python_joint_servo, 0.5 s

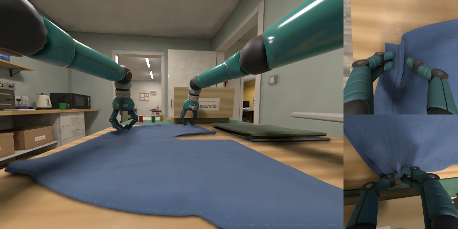R joints 120 52 -93 35 -75 62 110, 795 -319 19, 40 4 -91, 16 98 11, 0, tips 0 -7 142, 12 7 144, -12 6 144. L joints 125 19 -82 24 -93 75 -67, 751 23 17, 31 1 -95, -18 -98 -7, 21, tips 0 18 141, 12 -20 143, -12 -22 143. Torso joints 321. Base. Camera 174 -27 110, 95 -30 -6, -30 -95 0
right.servo_j([2.092, 0.904, -1.619, 0.616, -1.303, 1.076, 1.915])
right.gripper.move(0.000)
right.move_thumb(0.000, -0.007, 0.142)
right.move_index(0.012, 0.007, 0.144)
right.move_middle(-0.012, 0.006, 0.144)
left.servo_j([2.186, 0.325, -1.427, 0.427, -1.631, 1.317, -1.166])
left.gripper.move(0.021)
left.move_thumb(0.000, 0.018, 0.141)
left.move_index(0.012, -0.020, 0.143)
left.move_middle(-0.012, -0.022, 0.143)
torso.move(0.321)
base.move(0.000, 0.000, 0.000)

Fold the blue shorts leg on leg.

right.servo_j([2.089, 0.897, -1.618, 0.604, -1.302, 1.076, 1.908])
right.move_thumb(0.000, 0.014, 0.130)
right.move_index(0.012, -0.010, 0.136)
right.move_middle(-0.012, -0.008, 0.136)
left.servo_j([2.187, 0.305, -1.426, 0.393, -1.628, 1.316, -1.179])
left.gripper.move(0.042)
left.move_thumb(0.000, 0.031, 0.145)
left.move_index(0.012, -0.029, 0.147)
left.move_middle(-0.012, -0.029, 0.147)
